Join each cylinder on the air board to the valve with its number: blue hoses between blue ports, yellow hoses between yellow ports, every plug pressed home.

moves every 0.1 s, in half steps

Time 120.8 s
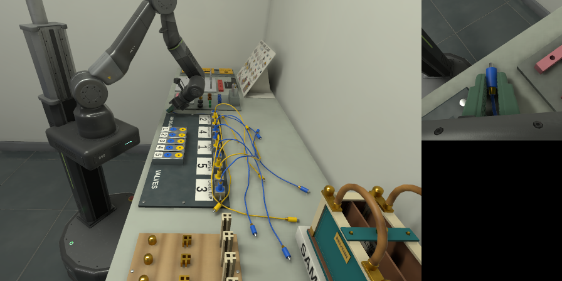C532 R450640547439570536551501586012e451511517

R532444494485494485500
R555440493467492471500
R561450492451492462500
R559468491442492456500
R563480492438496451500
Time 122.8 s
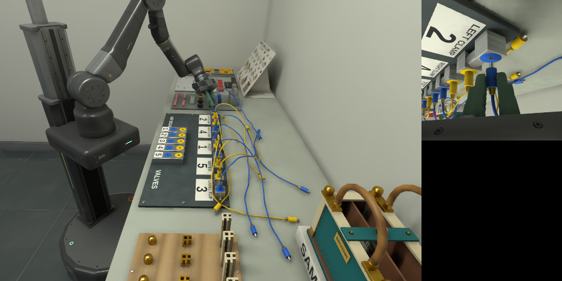C532 R509625533546571446575502566012e438511532

R498504500
R498508500498502500500
R500510498
R500510498
R498512498
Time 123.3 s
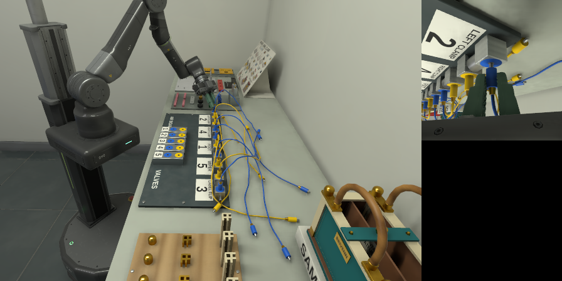C532 R509627533545570445576502565012e439512533

R498518498
R501524496
R501530496
R501532494
R501530494
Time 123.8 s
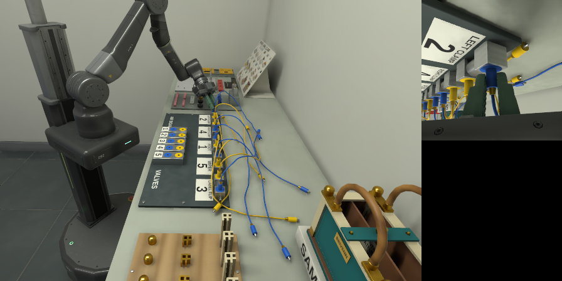C532 R509629533547569444576502565012e441514535

R501526494
hold
hold
R501516496502500502500
R498506498500500500500
R498500500
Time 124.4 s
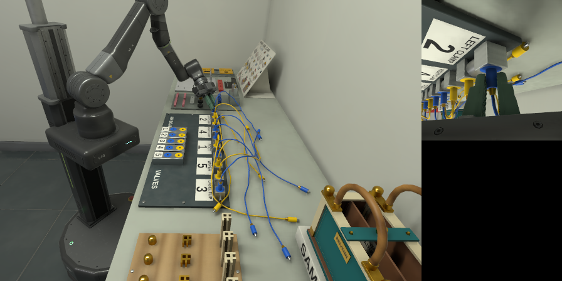C532 R509629533547568444576502565012e440515535

R498496500
hold
hold
R498496500500500500510
R498496500500500500509
hold
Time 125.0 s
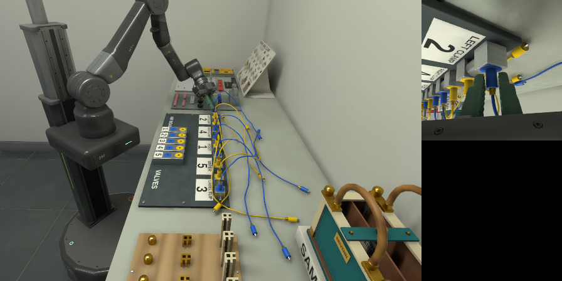C532 R509629533547568444576502565022e440514535

hold
R496492501
R488480510
R476456526
R463430544
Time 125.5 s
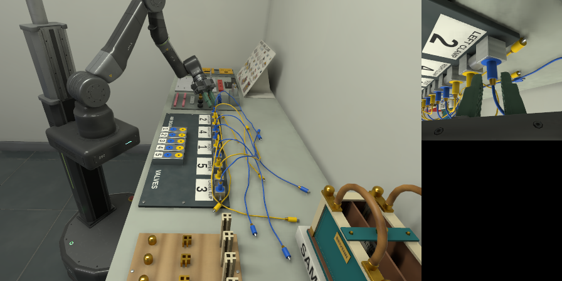C532 R506624536547568444576502565021e436511534

R472414537
R504410509500500502500
R539424477493490515500
R562450453477474534500
R566472444466460546500
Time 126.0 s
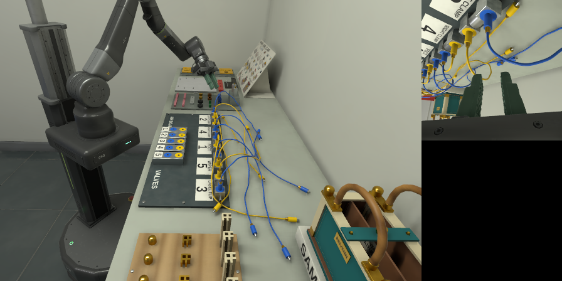C532 R510603536543570443568516571021e431503527

R561482449463452552500
R555486452465448554500
R553490451464448556500
R555494452466448556500
R556500452468448557500
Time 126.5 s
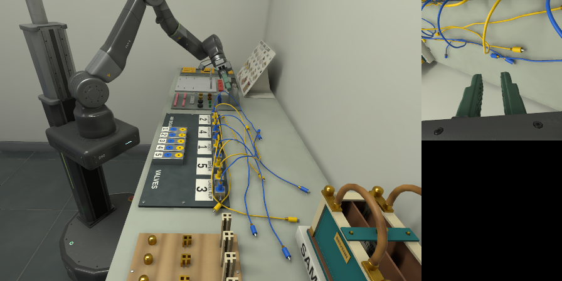C532 R526600523535571438510563577021e441506521

R555506452468446559500
R554514454469446561500
R551524457471444562500
R549532459471444564500
R546536462473442566500
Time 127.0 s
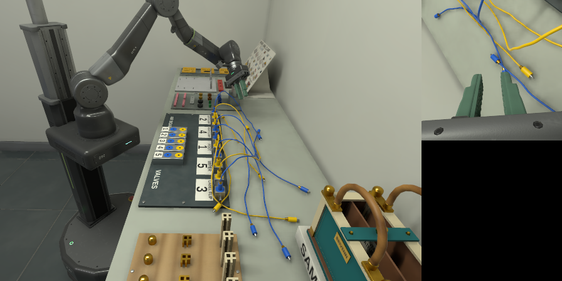C532 R541605511526571434438564544021e455515519

R545542466475442566500
R543548468476440567500
R541556467478440569500
R540562465484450562500
R536570462488464549500
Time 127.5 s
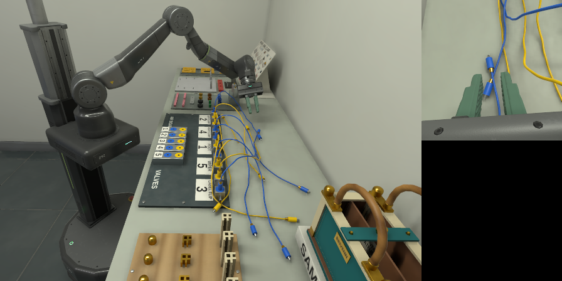C532 R553620502517571432401514491021e469531518

R525562464492478531500
R513542474
R503520486500498502500
R499506496
hold
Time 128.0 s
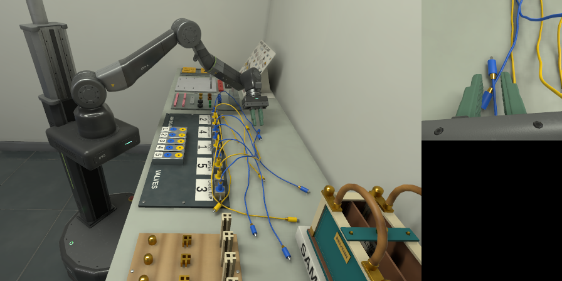C532 R557630496513571431402500481021e475541516

hold
R496498499
R497500495500492500509
R500506488500478500500
R504508482500466498500
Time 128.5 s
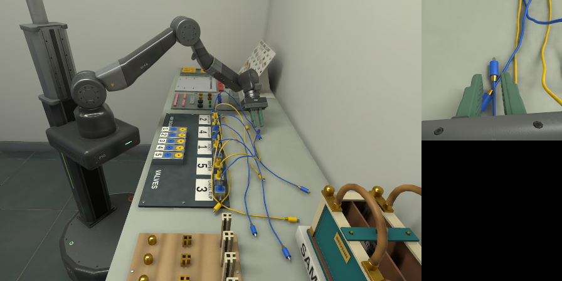C532 R558632495521571432404500470030e474538515

R502508482500462498500
R501508486500464500500
R501510486500464500500
R503510484500464500500
R501510484500464500500
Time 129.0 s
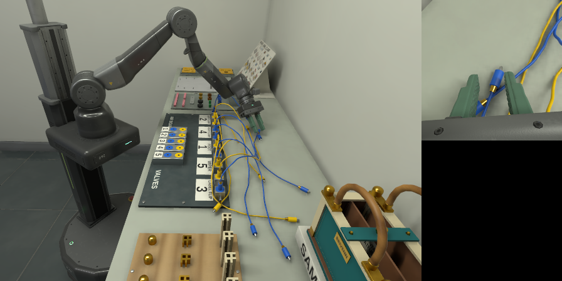C532 R559635490543570443420499440030e472530509

R501510486500462498500
R501510486502462498500
R500514488502472500500
R502520492
R503520496500496500500
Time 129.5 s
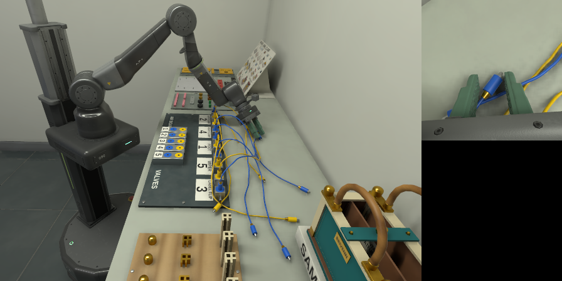C532 R560640488555571455436500423030e472527501

R500512500
R496504499
hold
hold
hold
